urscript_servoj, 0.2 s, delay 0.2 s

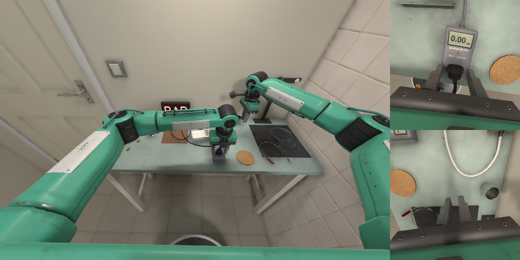R joints 84 38 -81 79 -96 95 -58, 694 -258 118, 0 0 -100, 99 15 0, 14. L joints 80 4 -87 89 79 -93 86, 522 -111 59, 1 1 -100, 2 -100 -1, 50. Torso joints 586. Camera 139 -1 562, 72 1 -69, 2 -100 0
servoj([1.4744, 0.6631, -1.4056, 1.3819, -1.6725, 1.6591, -1.0134]) # right
rq_move(222) # right
servoj([1.3986, 0.0651, -1.5182, 1.5591, 1.3841, -1.6149, 1.5039]) # left
rq_move(139) # left
set_torso([0.586])

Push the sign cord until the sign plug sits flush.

servoj([1.4327, 0.0643, -1.4835, 1.5694, 1.4170, -1.6537, 1.5112]) # left
